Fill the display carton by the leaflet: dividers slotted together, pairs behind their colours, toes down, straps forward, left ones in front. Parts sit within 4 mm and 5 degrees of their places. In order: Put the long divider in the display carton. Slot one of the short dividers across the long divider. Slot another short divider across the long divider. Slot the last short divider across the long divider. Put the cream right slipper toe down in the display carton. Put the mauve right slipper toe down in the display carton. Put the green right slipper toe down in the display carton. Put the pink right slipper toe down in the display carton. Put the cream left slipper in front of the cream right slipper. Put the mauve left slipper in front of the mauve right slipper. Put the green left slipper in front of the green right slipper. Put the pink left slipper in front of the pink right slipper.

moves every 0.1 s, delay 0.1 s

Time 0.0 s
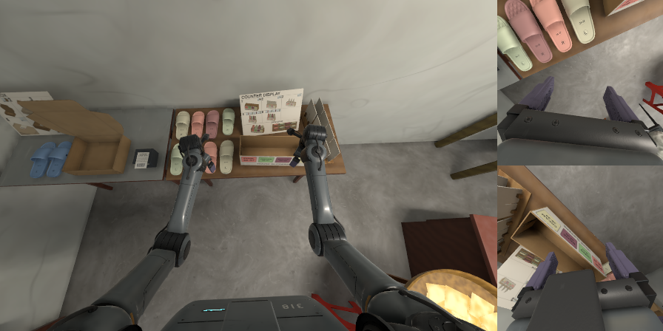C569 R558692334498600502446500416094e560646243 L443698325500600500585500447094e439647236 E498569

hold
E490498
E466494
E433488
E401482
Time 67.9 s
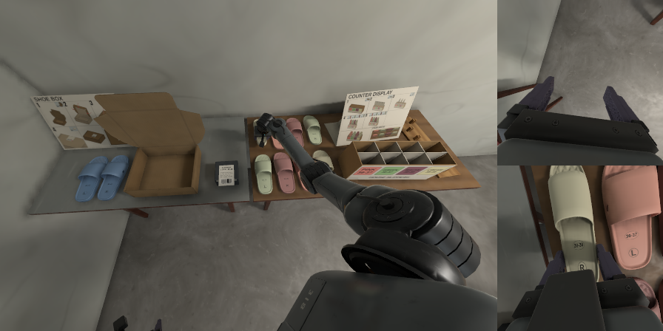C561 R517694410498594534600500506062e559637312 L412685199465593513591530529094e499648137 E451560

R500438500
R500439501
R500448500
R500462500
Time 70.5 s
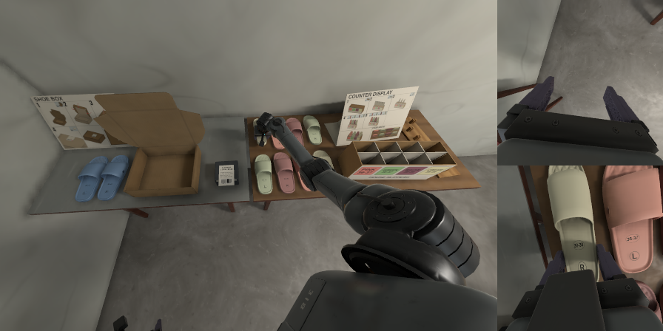C561 R517704413498594534600500506062e557634316 L412685199465593513591530529094e499648137 E451560

R500515501
R500508500
hold
hold
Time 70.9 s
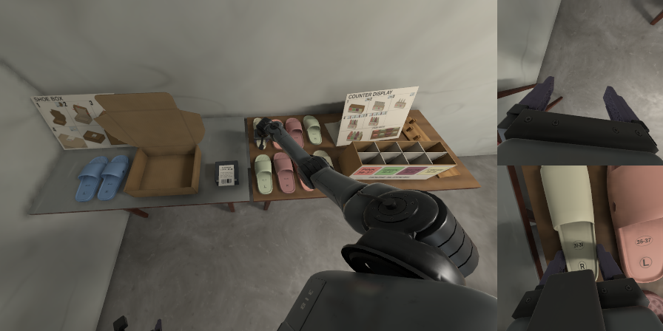C561 R517709413498594534600500506062e556633317 L412685199465593513591530529094e499648137 E451560

R500501499500500500532
hold
hold
hold
hold
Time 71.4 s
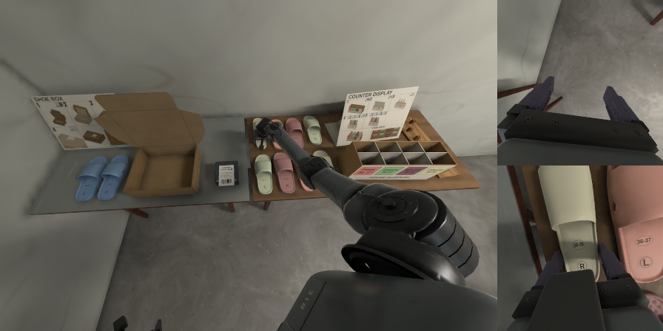C561 R517710413498594534600500506086e556633317 L412685199465593513591530529094e499648137 E451560

hold
hold
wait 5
R500499505
R500498509500501500500
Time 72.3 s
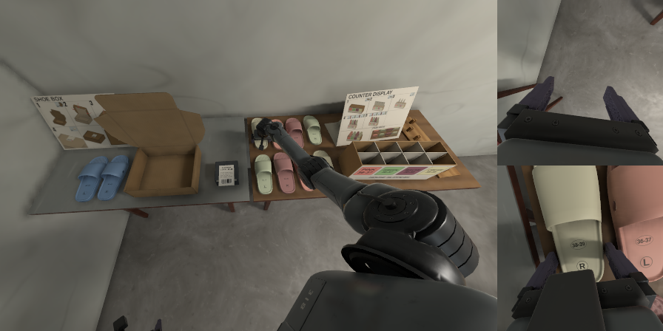C561 R517710413498594534600500506094e556632318 L412685199465593513591530529094e499648137 E451560

R499500510
R500504508
hold
hold
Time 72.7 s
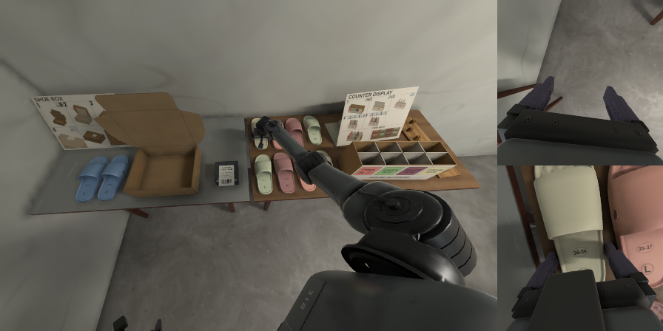C561 R517710417498594534600500505094e553629321 L412685199465593513591530529094e499648137 E451560

hold
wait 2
R500500500500501500464
hold
hold
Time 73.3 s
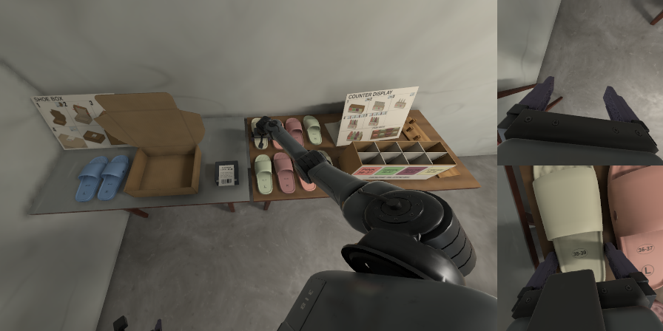C561 R517710417499594534600500504094e553629321 L412685199465593513591530529094e499648137 E451560

hold
hold
hold
hold
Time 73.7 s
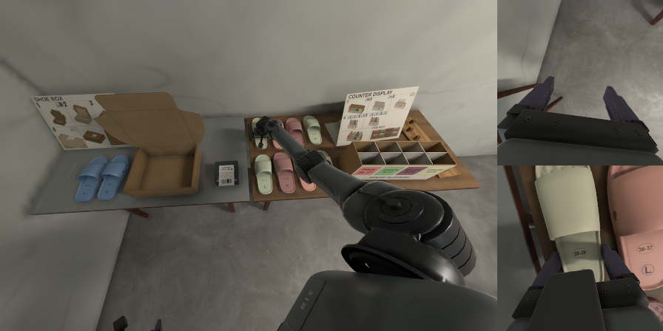C561 R517710417499594534600500504074e553629321 L412685199465593513591530529094e499648137 E451560

hold
R500494499
R500483496
R500469494
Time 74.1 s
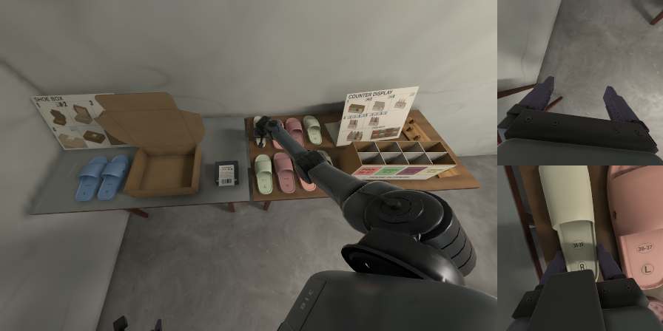C561 R517708416499594534600500504062e555631319 L412685199465593513591530529094e499648137 E451560

R500456493
R501447495
R500440498
R500438500
